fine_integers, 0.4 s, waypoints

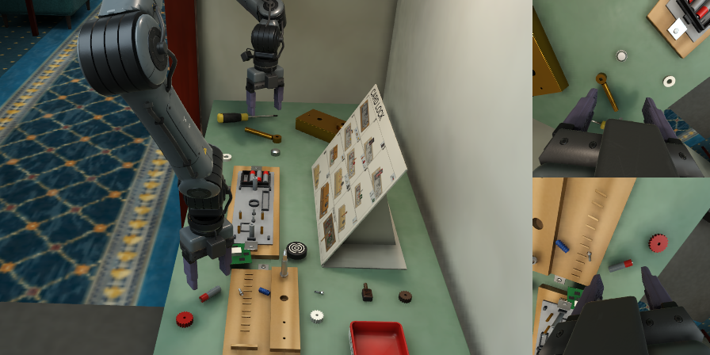R 112 -390 62, 0 0 -100, -81 -59 0, 65. L 210 246 132, 0 0 -100, -87 -50 0, 77. Base. Camera 230 -1237 849, -1 84 -54, 100 2 2
11200,-38959,6164,27987,-14256,10,6519,21006,24597,13188,27183,-15719,28,7733,0,0,0

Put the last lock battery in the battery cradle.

10970,-38658,2353,28951,-12165,-2,6519,20988,24601,13189,27183,-15720,27,7733,-5,-3,0
